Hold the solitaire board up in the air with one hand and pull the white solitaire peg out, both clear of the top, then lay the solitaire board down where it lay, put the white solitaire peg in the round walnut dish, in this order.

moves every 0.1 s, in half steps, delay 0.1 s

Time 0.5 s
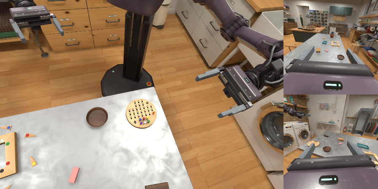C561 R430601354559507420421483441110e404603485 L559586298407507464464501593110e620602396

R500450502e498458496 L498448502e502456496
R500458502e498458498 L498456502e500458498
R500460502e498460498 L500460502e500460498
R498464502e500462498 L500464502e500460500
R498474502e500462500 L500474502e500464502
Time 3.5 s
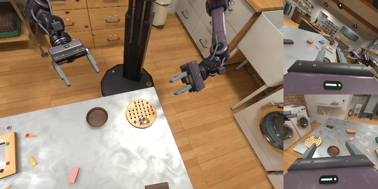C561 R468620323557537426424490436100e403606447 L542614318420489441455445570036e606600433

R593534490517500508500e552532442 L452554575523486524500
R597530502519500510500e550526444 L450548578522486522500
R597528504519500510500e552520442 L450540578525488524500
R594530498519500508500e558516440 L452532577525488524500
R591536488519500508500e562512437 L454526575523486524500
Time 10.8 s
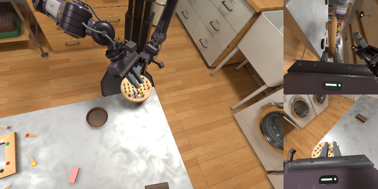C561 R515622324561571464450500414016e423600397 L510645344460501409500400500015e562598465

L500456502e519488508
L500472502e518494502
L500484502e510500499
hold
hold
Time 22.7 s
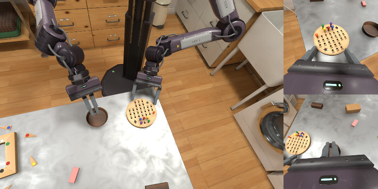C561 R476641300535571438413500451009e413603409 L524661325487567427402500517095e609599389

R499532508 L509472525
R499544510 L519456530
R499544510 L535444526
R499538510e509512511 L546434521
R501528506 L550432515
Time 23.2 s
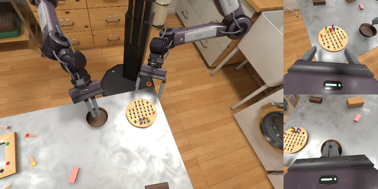C561 R475650302535571439413500451009e413604411 L529651330487567427402500518095e615593390

R500518504 L549436511
R498510502 L537450508
R498504502 L523468508
R498500502 L509484505
L500494504
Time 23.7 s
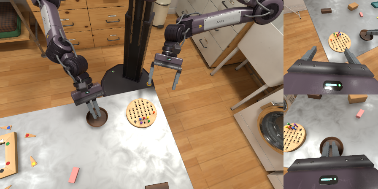C561 R476656302535571439413500451009e414606413 L540637333487567427402500517095e626572387

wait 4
L498500504
hold
hold
hold
R498498502500500500517
hold
hold
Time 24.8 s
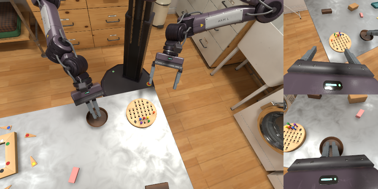C561 R475656302535571439413500451009e414606413 L541637333487567427402500517095e626571387

hold
hold
hold
R500492504
R498482504
R493464511
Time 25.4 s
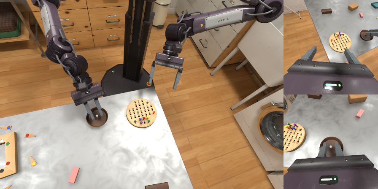C561 R476655302535571439413500451026e414606413 L541637333487567427402500517095e626571387

R486442524
R481424534 L498498504
R476418543
R476430541
R483450532e485494512
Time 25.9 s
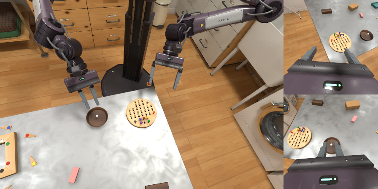C561 R471637310535571438413500451026e406602417 L541637333487567427402500517095e626571387

R490472519
R497488508
hold
hold
hold
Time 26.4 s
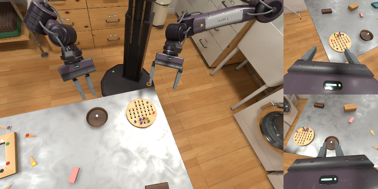C561 R469632313535571439413500451026e405602418 L541637333487567427402500517095e626571387

hold
hold
hold
hold
hold
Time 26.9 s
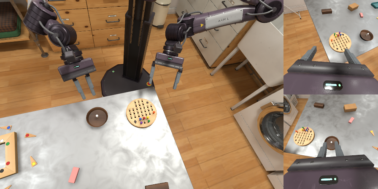C561 R469632313535571439413500451026e405602418 L541637333487567427402500517095e626571387

hold
hold
hold
hold
hold
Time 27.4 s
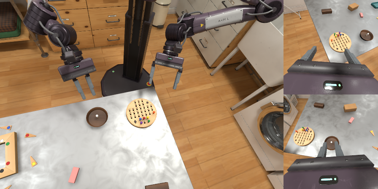C561 R469632313535571439413500451026e405602418 L541637333487567427402500517095e626571387

done
